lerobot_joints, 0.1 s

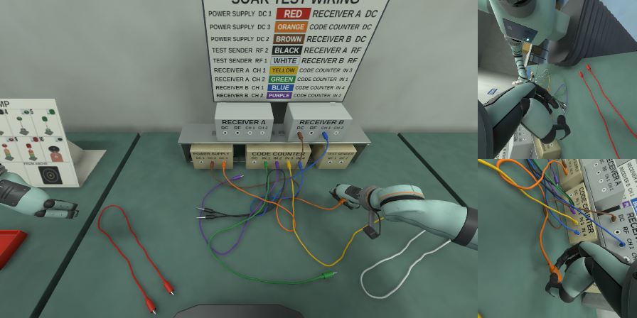R joints 27 82 -42 122 50 -50 35, 452 -329 30, 20 -27 -94, 80 60 -1, 3, tips 15 27 90, 17 47 92, 5 37 53. L joints 49 122 -58 122 -43 68 38, 334 352 201, 32 -12 -94, 34 94 0, 8, tips 15 -25 90, 14 -55 92, 5 -36 62. Torso joints 229. Base. Head 0 39. Camera 151 0 553, 68 0 -73, 0 -100 0
{"right_j1.pos": 26.6, "right_j2.pos": 81.8, "right_j3.pos": -42.4, "right_j4.pos": 122.2, "right_j5.pos": 49.6, "right_j6.pos": -49.7, "right_j7.pos": 35.0, "right_grip.pos": 4, "right_thumb_x.pos": 14.6, "right_thumb_y.pos": 26.8, "right_thumb_z.pos": 90.3, "right_index_x.pos": 16.5, "right_index_y.pos": 47.4, "right_index_z.pos": 91.5, "right_middle_x.pos": 5.4, "right_middle_y.pos": 37.3, "right_middle_z.pos": 53.2, "left_j1.pos": 49.3, "left_j2.pos": 121.5, "left_j3.pos": -57.9, "left_j4.pos": 121.8, "left_j5.pos": -43.3, "left_j6.pos": 68.3, "left_j7.pos": 37.7, "left_grip.pos": 10, "left_thumb_x.pos": 14.6, "left_thumb_y.pos": -24.7, "left_thumb_z.pos": 90.3, "left_index_x.pos": 14.5, "left_index_y.pos": -54.7, "left_index_z.pos": 91.7, "left_middle_x.pos": 5.3, "left_middle_y.pos": -36.5, "left_middle_z.pos": 62.5, "t1.pos": 229.4, "forward.pos": 0.0, "left.pos": 0.0, "turn_left.pos": 0.0, "pan.pos": 0.0, "tilt.pos": 39.0}

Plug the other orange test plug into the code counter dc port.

{"right_j1.pos": 29.2, "right_j2.pos": 84.8, "right_j3.pos": -42.0, "right_j4.pos": 126.8, "right_j5.pos": 54.9, "right_j6.pos": -50.9, "right_j7.pos": 33.5, "right_grip.pos": 0, "right_thumb_x.pos": 17.1, "right_thumb_y.pos": 47.9, "right_thumb_z.pos": 77.7, "right_index_x.pos": 19.8, "right_index_y.pos": 29.0, "right_index_z.pos": 78.0, "right_middle_x.pos": 5.4, "right_middle_y.pos": 37.3, "right_middle_z.pos": 53.9, "left_j1.pos": 49.3, "left_j2.pos": 121.5, "left_j3.pos": -57.9, "left_j4.pos": 121.8, "left_j5.pos": -43.3, "left_j6.pos": 68.3, "left_j7.pos": 37.7, "left_grip.pos": 11, "left_thumb_x.pos": 14.4, "left_thumb_y.pos": -24.7, "left_thumb_z.pos": 90.3, "left_index_x.pos": 14.2, "left_index_y.pos": -54.4, "left_index_z.pos": 91.6, "left_middle_x.pos": 5.1, "left_middle_y.pos": -37.0, "left_middle_z.pos": 62.4, "t1.pos": 229.5, "forward.pos": 0.0, "left.pos": -0.1, "turn_left.pos": 0.0, "pan.pos": 0.0, "tilt.pos": 39.0}
